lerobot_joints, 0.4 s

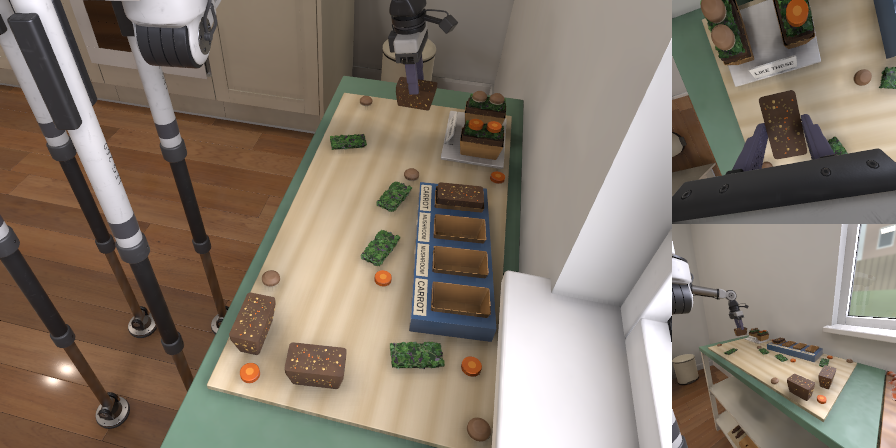R joints -85 102 94 115 84 70 -16, 681 191 939, 20 -5 -98, -26 -97 -1, 45. Torso joints 653. Base. Camera 547 -846 1545, -3 70 -71, 100 4 0
{"j1.pos": -84.6, "j2.pos": 101.6, "j3.pos": 93.6, "j4.pos": 115.3, "j5.pos": 84.5, "j6.pos": 70.5, "j7.pos": -15.5, "grip.pos": 41, "t1.pos": 652.6, "forward.pos": 0.0, "left.pos": 0.0, "turn_left.pos": 0.0}

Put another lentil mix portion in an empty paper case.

{"j1.pos": -74.1, "j2.pos": 104.6, "j3.pos": 92.5, "j4.pos": 119.4, "j5.pos": 84.9, "j6.pos": 70.7, "j7.pos": -33.1, "grip.pos": 40, "t1.pos": 652.7, "forward.pos": 0.0, "left.pos": 0.0, "turn_left.pos": 0.0}
